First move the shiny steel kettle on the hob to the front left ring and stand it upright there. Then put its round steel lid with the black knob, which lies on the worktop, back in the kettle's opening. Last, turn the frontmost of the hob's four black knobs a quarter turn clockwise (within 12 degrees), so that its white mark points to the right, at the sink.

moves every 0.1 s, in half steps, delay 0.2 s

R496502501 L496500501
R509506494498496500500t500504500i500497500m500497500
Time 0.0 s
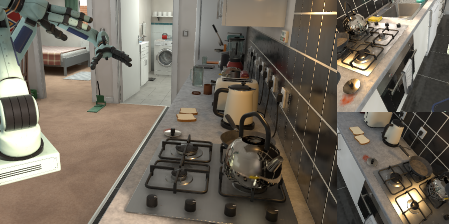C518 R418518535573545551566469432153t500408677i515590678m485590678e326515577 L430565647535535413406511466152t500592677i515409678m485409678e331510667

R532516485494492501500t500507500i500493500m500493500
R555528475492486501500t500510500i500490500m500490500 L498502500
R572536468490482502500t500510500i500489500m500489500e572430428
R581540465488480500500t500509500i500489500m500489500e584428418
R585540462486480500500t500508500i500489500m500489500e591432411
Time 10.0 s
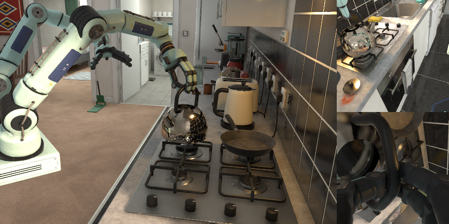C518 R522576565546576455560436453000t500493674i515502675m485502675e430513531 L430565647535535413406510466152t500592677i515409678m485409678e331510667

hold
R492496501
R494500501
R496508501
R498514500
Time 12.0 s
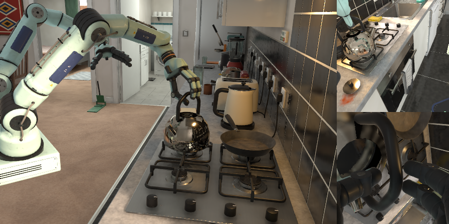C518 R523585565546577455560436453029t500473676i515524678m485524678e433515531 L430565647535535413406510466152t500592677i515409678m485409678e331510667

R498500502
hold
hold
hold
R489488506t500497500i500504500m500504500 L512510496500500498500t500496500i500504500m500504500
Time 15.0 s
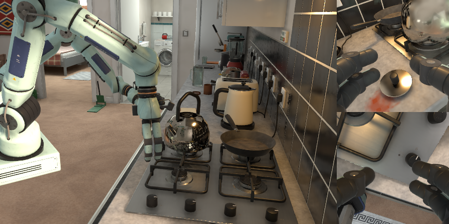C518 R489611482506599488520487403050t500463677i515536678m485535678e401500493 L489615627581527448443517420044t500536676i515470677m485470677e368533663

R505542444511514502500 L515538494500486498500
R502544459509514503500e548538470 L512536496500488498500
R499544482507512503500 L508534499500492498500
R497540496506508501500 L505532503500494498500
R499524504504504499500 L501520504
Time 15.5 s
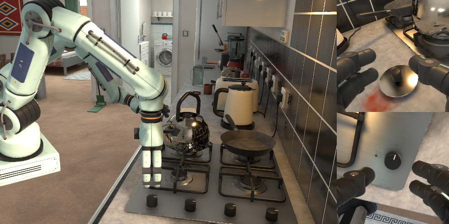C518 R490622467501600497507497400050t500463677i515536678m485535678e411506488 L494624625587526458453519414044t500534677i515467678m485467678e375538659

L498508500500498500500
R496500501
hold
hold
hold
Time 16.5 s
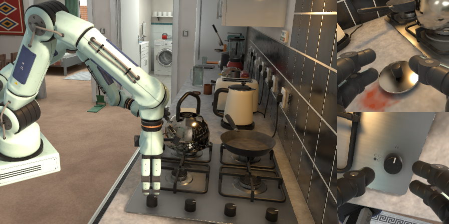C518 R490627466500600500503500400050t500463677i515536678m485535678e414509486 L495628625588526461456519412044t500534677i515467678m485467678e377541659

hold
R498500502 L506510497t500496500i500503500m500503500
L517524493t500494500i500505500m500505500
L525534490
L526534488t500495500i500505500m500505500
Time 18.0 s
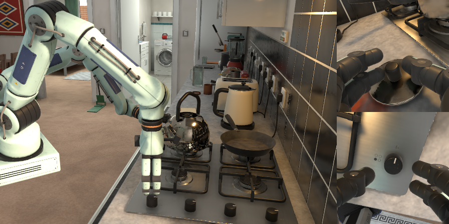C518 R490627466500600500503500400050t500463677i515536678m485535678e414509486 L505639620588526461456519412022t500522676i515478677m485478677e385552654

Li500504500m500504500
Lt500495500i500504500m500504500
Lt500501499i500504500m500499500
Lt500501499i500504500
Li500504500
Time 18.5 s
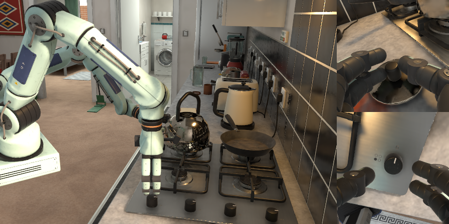C518 R490627466500600500503500400050t500463677i515536678m485535678e414509486 L505639620588526461456519412014t500518677i515483678m485480678e385552654

Li500504500
Li500504500
Li500504500
Li500504500
Li500504500
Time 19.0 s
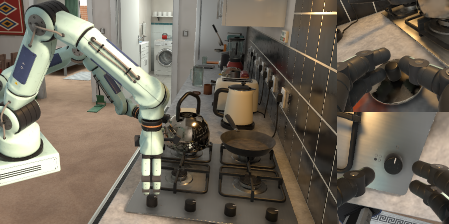C518 R490627466500600500503500400050t500463677i515536678m485535678e414509486 L505639620588526461456519412013t500520676i515488678m485479678e385552654

Lt500498499i500501499m500502499
Lt500493498i500503498m500506498
Lt500498500i500502500m500503500
Lt500501500i500499501m500501500
Lt500497499i500502500m500504499
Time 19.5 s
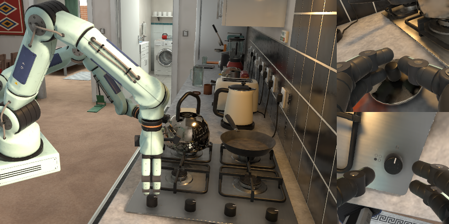C518 R490627466500600500503500400050t500463677i515536678m485535678e414509486 L505639620588526461456519412009t500517676i515492677m485480678e385552654

Lt500492496i500505497m500507497
Lt500490496i500507497m500508497
Lt500490496m500509497
Lt500492497
Lt500493498
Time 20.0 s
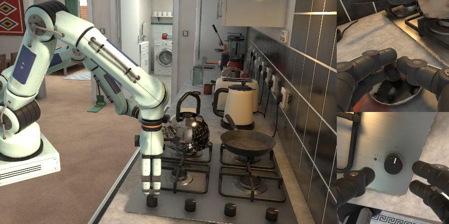C518 R490627466500600500503500400050t500463677i515536678m485535678e414509486 L505638620588526461456519412004t500516675i515497675m485480678e385552654

Lm500510497
Li500501500
L496500503t500492497m500511497
L489484506
L479466509
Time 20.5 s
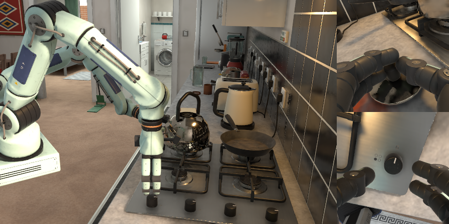C518 R490627466500600500503500400050t500463677i515536678m485535678e414509486 L505638620588526461456519412003t500515675i515499675m485480678e385552654

L466448516500502500500
L456440515500504500500
L461426498502506498500
L472414476502508498500
L481408458502510500500
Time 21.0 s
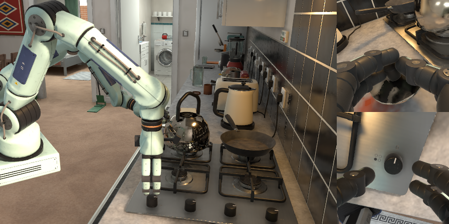C518 R490627466500600500503500400050t500463677i515536678m485535678e414509486 L498627623588526460455519413003t500515675i515499675m485480678e379542657

L486410452502510500500i500502500m500512496
L490414449504510497500
L493418444504510497500
L498432434502510498500
L502446423502510498500
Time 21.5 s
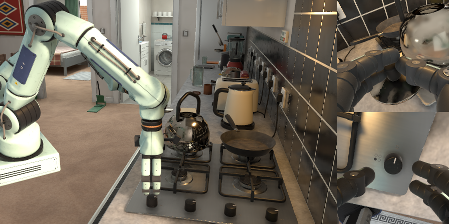C518 R490627466500600500503500400050t500463677i515536678m485535678e414509486 L494603611585526454448522417002t500515675i515500675m485480678e369526652

L504460422502508498500
L507468430502508500500
L512482437502506500500
L518496445502504498500
L519504452
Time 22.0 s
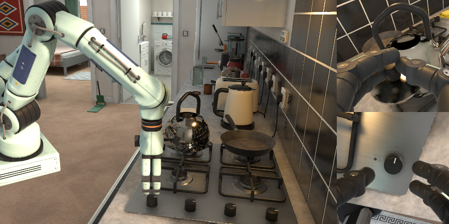C518 R490627466500600500503500400050t500463677i515536678m485535678e414509486 L495590591581526447442524422002t500515675i515500675m485480678e366519644

L516504463500502500500
L507502479
hold
Li500501499m500513495
hold
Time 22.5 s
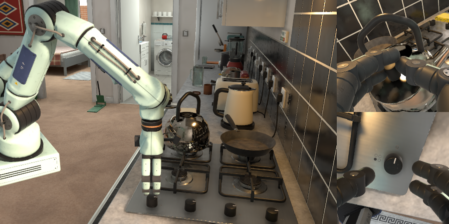C518 R490627466500600500503500400050t500463677i515536678m485535678e414509486 L499591581580526446441525424002t500515675i515500675m485480678e370521638

L500502500
L513504490e523518480
L525506480500498498500e532526471
L532506475500496498500
L536506470
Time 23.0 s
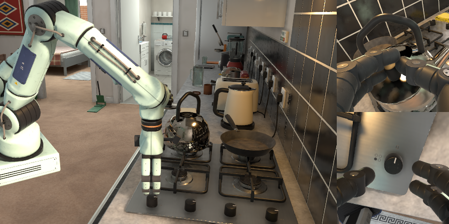C518 R490627466500600500503500400050t500463677i515536678m485535678e414509486 L501591579580526446441525423002t500515675i515500675m485480678e371522637

L538506472500496498500
L538506474
L536504474
L533504479
L527504481
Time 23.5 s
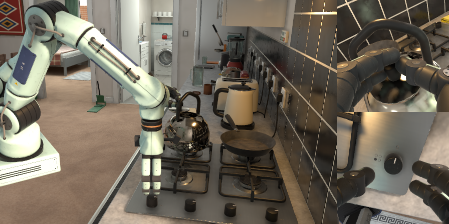C518 R490627466500600500503500400050t500463677i515536678m485535678e414509486 L511593571582525448443526422002t500515675i515500675m485480678e378528630

L522502486
L515502490
L509502494
L504502497
L498506500
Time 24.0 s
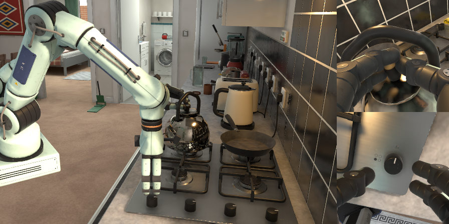C518 R490627466500600500503500400050t500463677i515536678m485535678e414509486 L518593567582525448443526422002t500515675i515500675m485480678e383533626

L496508503
L496512503
L496514503
L496514501
hold
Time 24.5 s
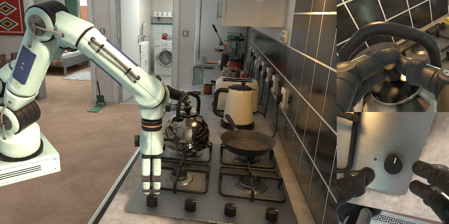C518 R490627466500600500503500400050t500463677i515536678m485535678e414509486 L519595567582525448443526422002t500515675i515500675m485480678e384535626

L496504501
hold
hold
Lt500493498m500514495
hold
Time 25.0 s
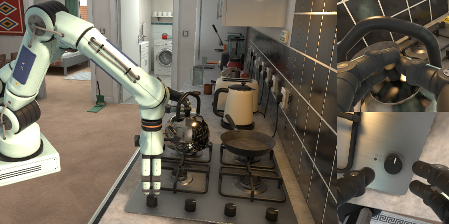C518 R490627466500600500503500400050t500463677i515536678m485535678e414509486 L519596566582525448443526422002t500515675i515500675m485480678e385535625

L494502501
hold
hold
hold
R498514502t500503500i500497500m500497500 Lt500496499m500507498
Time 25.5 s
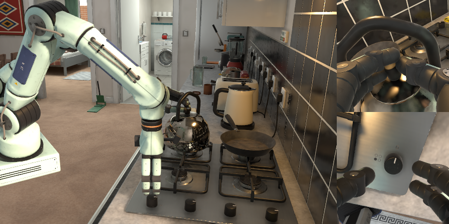C518 R490627466500600500503500400050t500463677i515536678m485535678e414509486 L519596566582525448443526422002t500515676i515500675m485481678e384535625

R498526502t500505500i500496500m500495500 Lt500500499i500501500m500501500
R498532502i500496500 Lt500501500i500499500m500499500
R498530502i500498500m500498500
R496526503t500510497i500492498m500492498 Lt500501500i500498500m500499500
R496524503t500500501i500498500m500499500 Lt500501500i500497500m500499500
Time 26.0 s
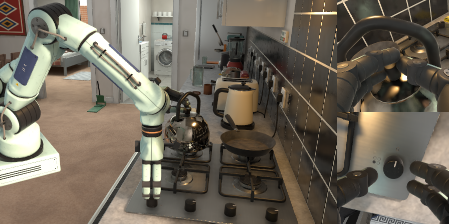C518 R490632466500600500503500400042t500468677i515532678m485531678e416510486 L519596566582525448443526422004t500517676i515500675m485479679e384535625

R498522502t500499500 Lt500505500i500494501m500495500
R498520502m500503501 Lt500509500i500485502m500492499
R498518502 Lt500507501i500481503m500494500
R496514503t500502500i500499500m500499500 L494500503t500500501i500487502m500501499
R496508503t500504500i500496500m500495500 L483498509t500501500i500490501m500499500
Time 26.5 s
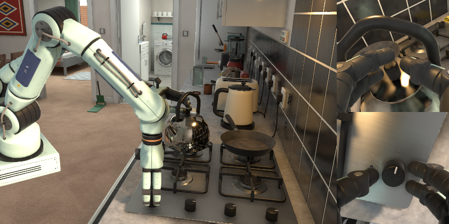C518 R491638466500600500503500400039t500469676i515530678m485530678e419513485 L519596566582525448443526422018t500523676i515491676m485474678e384535625

L471496519t500502500i500493501m500498500
Rt500504500i500496500 L457492525t500507500i500491501m500493501
Rt500504500i500496500m500495500 L448492531t500510500i500489500m500491500e482476511
Rt500504500i500496500 L435490539t500511500i500488500m500489500
Rt500499500i500496500m500496500 L426488544498500502500t500501500i500498500m500499500
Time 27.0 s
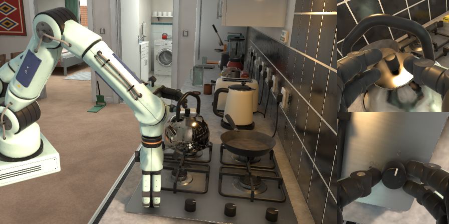C518 R490640467500600500503500400030t500473676i515526678m485525678e419513485 L512595570582524449443526422033t500528677i515475678m485470678e381531627

Rt500501500i500501500m500499500 L428482534496492511500t500501500i500498500m500499500
Rt500511496i500493497m500492497 L438476520493486519500t500502500i500497500m500498500
Rt500523491i500485494m500484494 L446474507492482524500t500507500i500493500m500494500
Rt500530487i500478492m500478491 L454474503492480526500m500495500
R498500500 L460474502492480526500m500498500
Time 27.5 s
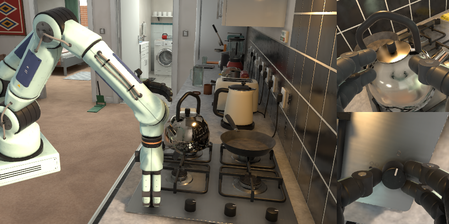C518 R490640467500600500503500400027t500474676i515524678m485522678e419513485 L497591579583529453446519418045t500534677i515468678m485464678e368517632

Rm500479492 L464476504492480524500m500501500
L468482503493484521500m500502500
L474484500495488517500
L484492503498492511500
hold
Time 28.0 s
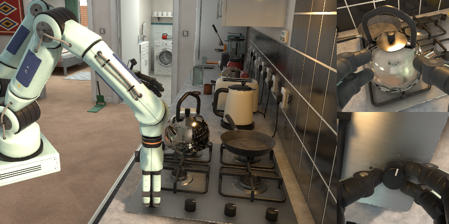C518 R490640467500600500503500400023t500477676i515522677m485521677e420513485 L487585580583544464459503409056t500540677i515462678m485461678e355506628

L498502502
hold
hold
hold
L498500502
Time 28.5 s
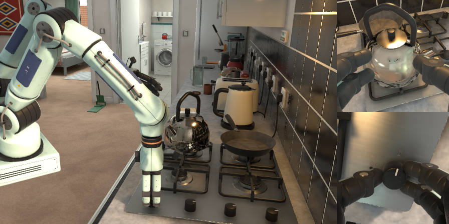C518 R490640467500600500503500400023t500477676i515522677m485521677e420513485 L485584580582547467462500407055t500540677i515462678m485462678e353505627

L500500502
hold
hold
hold
R498500500498514500500
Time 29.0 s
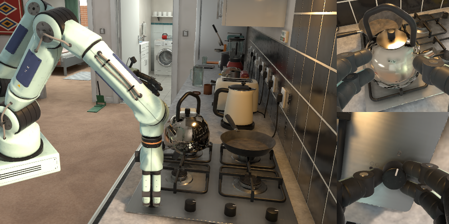C518 R490640467500600500503500400023t500477676i515522677m485521677e420513485 L485584580582547467462500407055t500540677i515462678m485462678e353505627

R498500500498530500500
R498500500500544500500
R498500500500556500500
R498500500500566500500
R496500501500574500500
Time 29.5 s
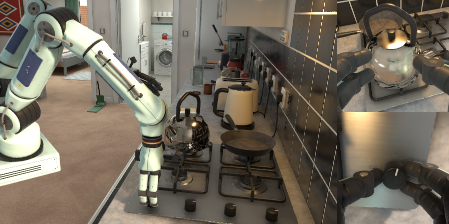C518 R490640467500600500479500402022t500477676i515522677m485521677e420513486 L485584580582547467462500407055t500540677i515462678m485462678e353505627

R496500501500580500500
R496500501500582500500e522516497
R496500501498580500500
R494500501500576500500
R494500501500570500500
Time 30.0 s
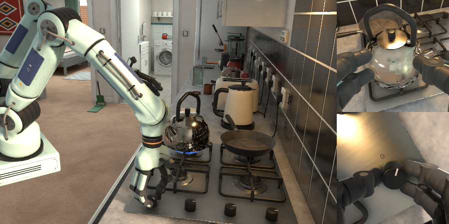C518 R491640467500600500421500439022t500477676i515522677m485521677e421513488 L485584580582547467462500407055t500540677i515462678m485462678e353505627

R494500501500562502500
R494500501500550502500
R494500501500538500500
R492500501498522500500
hold
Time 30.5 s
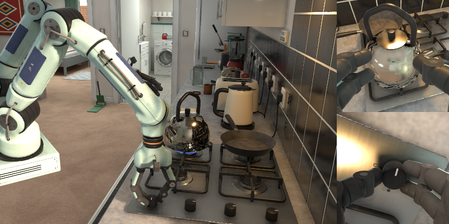C518 R491640466500600500401500490022t500477676i515522677m485521677e422513490 L485584580582547467462500407055t500540677i515462678m485462678e353504627

R492500501500502500500
hold
hold
R492498501t500521491i500484494m500485494
Rt500507498i500495499m500495499
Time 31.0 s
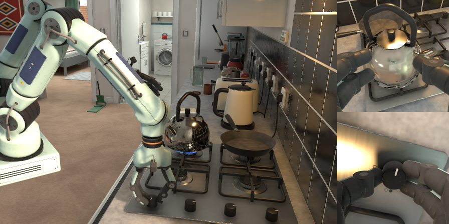C518 R491640466500600500400500497022t500476676i515522677m485520677e422512491 L485584580582547467462500407055t500540677i515462678m485462678e353504627

Rt500499500i500501500m500501500
hold
Ri500501500m500501500
R496496503
R496478503t500501499i500502500m500502500
